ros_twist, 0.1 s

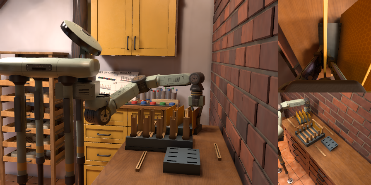R 774 54 54, 3 -2 -100, -92 40 -4, 2. Base. Camera 439 -1553 411, 1 99 -12, 100 0 2

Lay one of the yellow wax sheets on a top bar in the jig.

twist: {linear: {x: 0.000, y: 0.000, z: 0.027}, angular: {x: 0.00, y: 0.00, z: 0.00}}
gripper: {position: 0.000}
cmd_vel: {linear: {x: 0.000, y: 0.000}, angular: {z: 0.00}}
